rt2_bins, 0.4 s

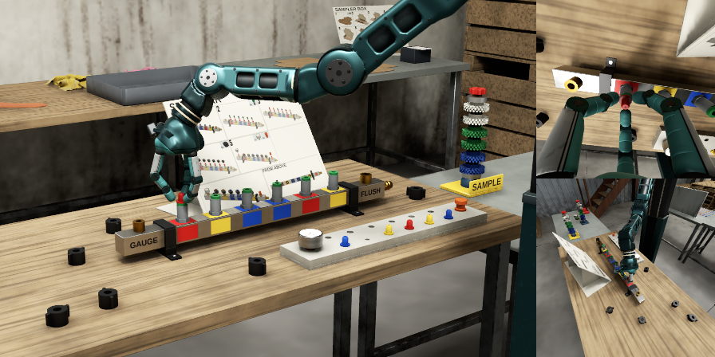R 597 258 119, 0 0 -100, -62 -79 0, 23, tips 0 -20 152, 17 10 153, -17 10 152. Base. Camera -575 1468 647, 59 -76 -28, -79 -62 0

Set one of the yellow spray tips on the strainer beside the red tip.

0 123 123 154 128 128 132 215 128 128 128 128 128 128 128 128 128 128 128 128
